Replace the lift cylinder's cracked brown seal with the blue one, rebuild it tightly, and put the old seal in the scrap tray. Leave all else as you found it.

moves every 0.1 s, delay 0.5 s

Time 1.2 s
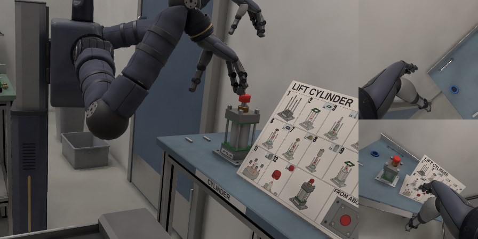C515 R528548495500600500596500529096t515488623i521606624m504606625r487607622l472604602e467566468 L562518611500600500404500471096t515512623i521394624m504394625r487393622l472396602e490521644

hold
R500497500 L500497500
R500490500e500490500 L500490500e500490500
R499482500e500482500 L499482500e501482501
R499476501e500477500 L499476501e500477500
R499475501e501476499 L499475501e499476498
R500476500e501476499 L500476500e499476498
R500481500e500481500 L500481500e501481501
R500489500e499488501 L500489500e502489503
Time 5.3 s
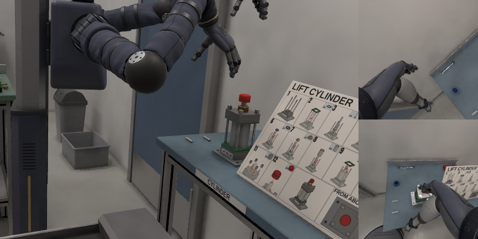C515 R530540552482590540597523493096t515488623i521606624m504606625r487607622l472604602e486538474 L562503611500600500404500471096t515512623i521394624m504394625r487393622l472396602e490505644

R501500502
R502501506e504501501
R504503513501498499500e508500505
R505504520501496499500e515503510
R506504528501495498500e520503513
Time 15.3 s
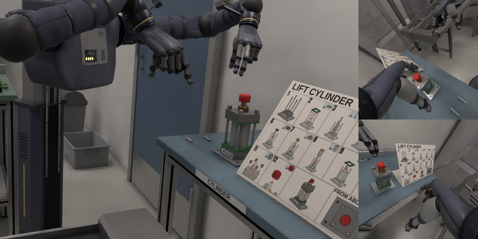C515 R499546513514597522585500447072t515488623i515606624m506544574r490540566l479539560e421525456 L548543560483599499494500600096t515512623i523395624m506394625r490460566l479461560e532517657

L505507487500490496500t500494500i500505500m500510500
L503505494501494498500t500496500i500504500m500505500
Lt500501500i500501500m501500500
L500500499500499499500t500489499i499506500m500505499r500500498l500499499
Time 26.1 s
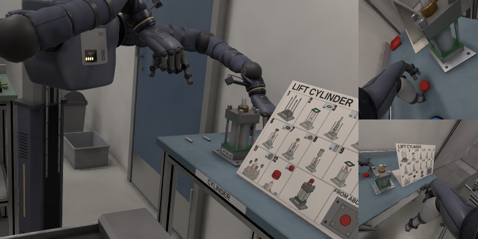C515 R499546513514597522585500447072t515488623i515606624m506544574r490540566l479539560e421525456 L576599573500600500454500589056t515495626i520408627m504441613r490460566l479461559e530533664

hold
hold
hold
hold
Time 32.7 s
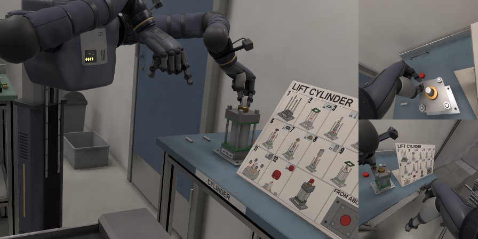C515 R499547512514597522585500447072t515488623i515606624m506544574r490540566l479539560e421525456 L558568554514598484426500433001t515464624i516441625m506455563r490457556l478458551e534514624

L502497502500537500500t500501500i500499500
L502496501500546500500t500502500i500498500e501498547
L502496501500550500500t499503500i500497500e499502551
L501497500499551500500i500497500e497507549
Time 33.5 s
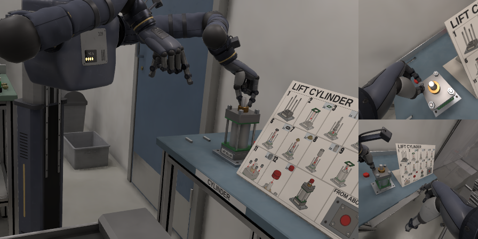C515 R499546513514597522585500447072t515488623i515606624m506544574r490540566l479539560e421525456 L558568554504598480403500477005t516467625i516440626m506455563r490457556l478458551e534513638

L501500499498539499500m500500505l500501503
L502501498499538500500r500500503
L501502498499538500500m500500502r500500502l500500502e505527486
L500502499499529500500m500500502r500500502l500500502
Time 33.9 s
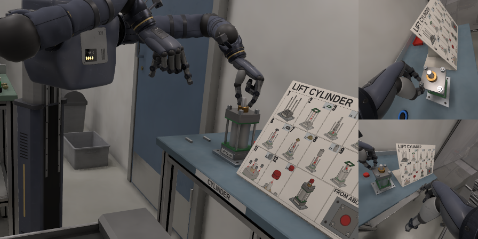C515 R499547513514597522585500447072t515488623i515606624m506544574r490540566l479539560e421525456 L558567554488598484417498555008t515469625i516437626m506456564r490458558l479459552e532516656

Re500499500 L500502500499513500500m500500502e502514493
Lm500500502r500500502l501500502
Lm500500502
Lt500499500i500501500m500500502l501500502
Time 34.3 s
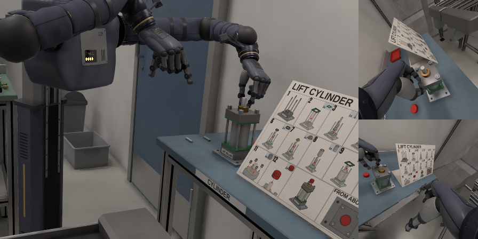C515 R499546513514597522585500447072t515488623i515606624m506544574r490540566l479539560e421525456 L558568554481598493461499592009t515470624i515436626m506457570r490459563l478461556e533524654

L500500500500500500500t499495500i500506500l500500501
hold
Lt500495500i501506500
Lt500495500i500501500
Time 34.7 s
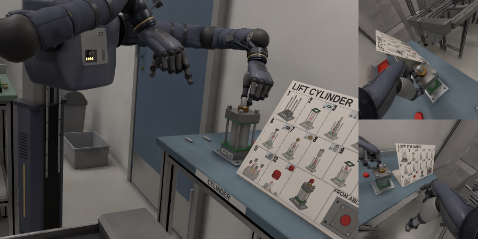C515 R499546513514597522585500447072t515488623i515606624m506544574r490540566l479539560e421525456 L558568554480598495479500598009t515470625i515436626m507457572r490459566l479461558e534528652

Lt501495498i501506498r500500499
Lt501490496i502513495m500500498r500500497l500500498
Lt502484494i503519493m500500497l501500497
Lt502484494m500500497r500500497
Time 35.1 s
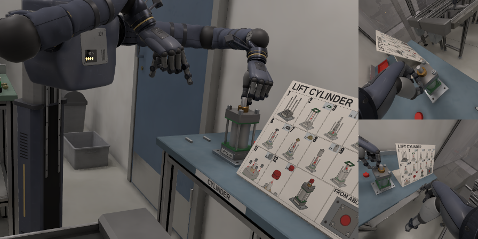C515 R499547513514597522585500447072t515488623i515606624m506544574r490540566l479539560e421525456 L558568554479598495479500598003t515467625i515440626m507457574r490459566l479461559e534528652

L500499501500490500500m500500497r500500497l501499497
L500499502500473500500m500500497r500500497
L500499502500463500500m500500497r500500497l500500498
L499499502500460500500m500500497r500500497l500500498
L499499502500460500500
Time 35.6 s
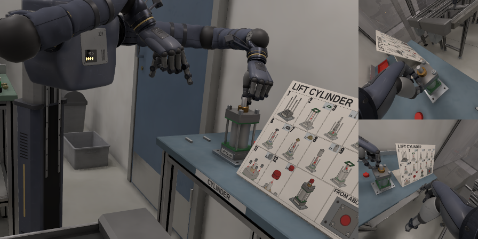C515 R499547512514597522585500447072t515488623i515606624m506544574r490540566l479539560e421525456 L558568554479598495479500598000t515465624i516442625m507457572r490459564l479461558e534528652

L499499502500458500500m500500497r500499497l500499498
L499500502501455500500
L499499501501452500500m500500497l500499498
L499499501501447500500m500499498r499499499
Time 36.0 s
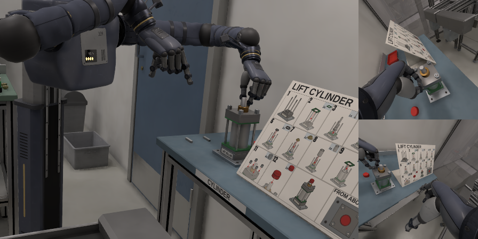C515 R499546513514597522585500447072t515488623i515606624m506544574r490540566l479539560e421525456 L558568554483598488442500581000t515464624i516442626m507456568r490460560l479460554e532524658

L499499501500444500500
L498500501500442500500e500495441
L498500501501446500500m500499499r500499499l500499500e495482443
L498499501501466500500
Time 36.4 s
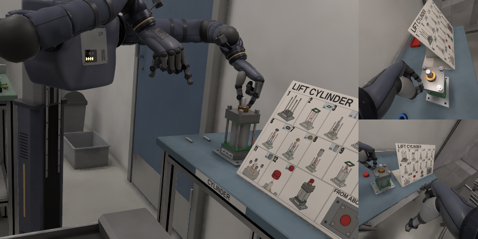C515 R499546512514597522585500447072t515488623i515606624m506544574r490540566l479539560e421525456 L558568554492598481408500538000t515464624i516442626m507456565r490459557l479459552e533521654

L499499501
L500499502500498500500
hold
hold
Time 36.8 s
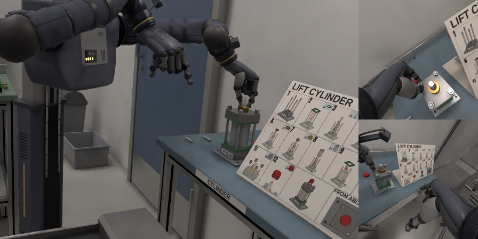C515 R499547513514597522585500447072t515488623i515606624m506544574r490540566l479539560e421525456 L558568554510598481414499449001t515465624i516443626m507455563r490458557l478459551e535518627

L500498501500512500500t501487496i502512496e501494512
L500497502500525500500t500496499i500504499
L501496502500537500500t500501500i500499500
L501495501500546500500t500502500i500498500
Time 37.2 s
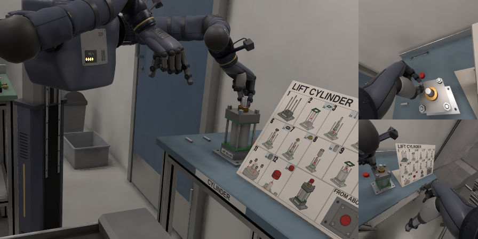C515 R499546513514597522585500447072t515488623i515606624m506544574r490540566l479539560e421525456 L558568554514598484426500433002t515465624i516443625m507454563r490457556l478458551e534517624

L501496501499550500500t500503500i500497500e498501551
L501498500499550501500t500504500i500497500
L501499499500550500500t500502500
L501500499499549500500i499497500m500500501r500500501l500500501e495505530
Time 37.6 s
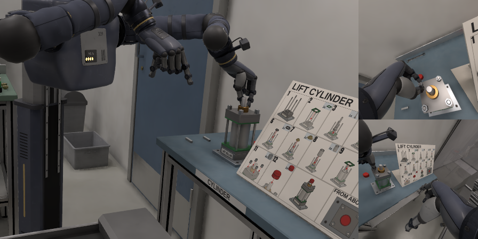C515 R499547512514597522585500447072t515488623i515606624m506544574r490540566l479539560e421525456 L558568554510598482412500453003t516466624i516442626m507454563r490457556l478458551e535515633

L501500499499545500500m500502504r500500503l501502503
L501500499498541500500t499500500m500501504r500501503l500501503
L501502499499539500500m499500505r500502507l501502505
L502502499499538500500m499500503l500501503
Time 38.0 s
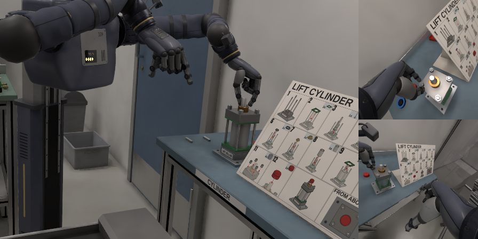C515 R499546513514597522585500447072t515488623i515606624m506544574r490540566l479539560e421525456 L558567554494598481403499524009t516470624i516439626m507454563r490457556l478458551e533517652

L501502498499538500500r500500504l500500503e505524485
L500502499499528500500m500502504r500500502l500500502
Lm500501504r500500502
hold
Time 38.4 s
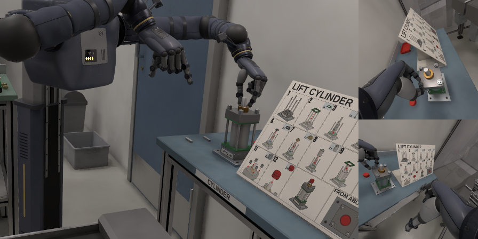C515 R499546513514597522585500447072t515488623i515606624m506544574r490540566l479539560e421525456 L558567554485598487432499573009t516470624i515436626m507456566r490458559l478459553e532519657

L499499500500500500500m500500502l501500501
Lm500499502
hold
Ll500501501
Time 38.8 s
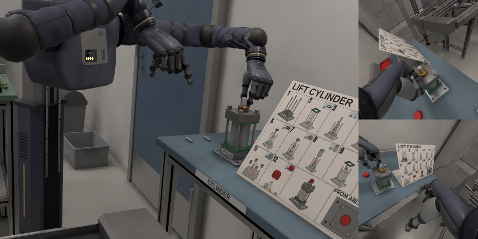C515 R499546513514597522585500447072t515488623i515606624m506544574r490540566l479539560e421525456 L558568554480598495477500597009t515470624i515436626m506457569r490459564l478460557e533527653

Lt500495500i501507500
hold
Lt500495500i501508500
Lt500495500i500503499
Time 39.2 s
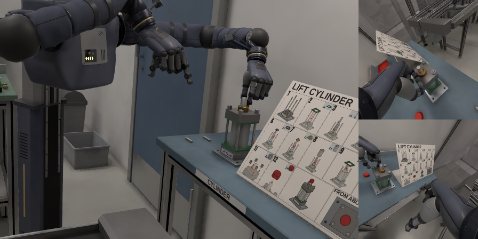C515 R499546513514597522585500447072t515488623i515606624m506544574r490540566l479539560e421525456 L558568554480598496479500598009t515470624i515436626m506457573r490459566l479460559e534527652

Lt500496499i501507498
Lt501490496i502513495m500500498r500500498l500499498
Lt502484494i504519493m500500497r500500497l501500497
Lt502483494i504520492m500500497l501499497
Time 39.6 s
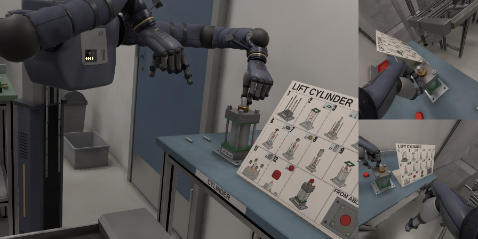C515 R499546513514597522585500447072t515488623i515606624m506544574r490540566l479539560e421525456 L558568554480598496479500598003t515467625i516440627m506456574r490459566l479461560e534527652

L500500501500495500500m500500497r500500497l501499497
L499500501500480500500m500500497r500500497
L499500502500466500500t503483494m500500497l500500498
L498500502500461500500t504483494m500500497r500500497l500500498
L499500502500460500500e499495504
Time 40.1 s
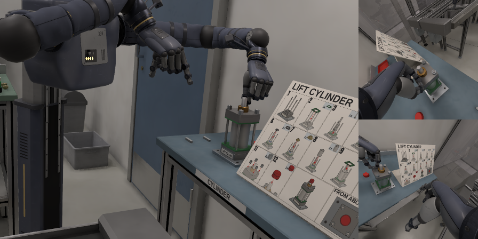C515 R499546513514597522585500447072t515488623i515606624m506544574r490540566l479539560e421525456 L558568554480598496479500598001t515465624i518442626m506456572r490459564l479461557e534527652

L500500502500459500500t505485495m500500497r500499497l500499498
L501500502500456500500
L501500502500453500500t505486495m500500497r500499498l500499498
L500499502500449500500e505491462
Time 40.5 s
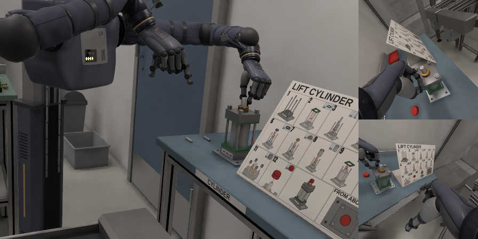C515 R499546513514597522585500447072t515488623i515606624m506544574r490540566l479539560e421525456 L558568554482598489447500585000t513464624i520443626m506456568r490459561l479460555e533525656

L500500502500445500500
L499499502501442500500m500499499r499499499
L498500501501442501500e498489441
L498500502501457500500e495482457
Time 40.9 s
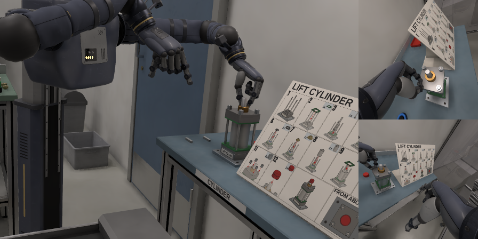C515 R499547512514597522585500447072t515488623i515606624m506544574r490540566l479539560e421524456 L558568553492598481407500537000t515463624i520444626m506456565r490459558l478459552e533523655

L498499502501481499500
hold
L499499503500500501500
hold
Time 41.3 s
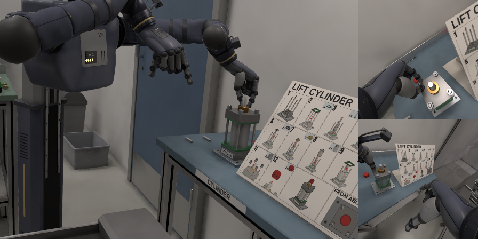C515 R499546512514597522585500447072t515488623i515606624m506544574r490540566l479539560e421525456 L558568553510598482415499447000t518464624i520445625m506455563r490458556l478459551e535519629

Lr500499499
L499499502500508500500t500492497i499508497
L499498502500519500500t500501500i500499500r500501500
L500496503500532500500t500502500i501498500r500501500e502493532
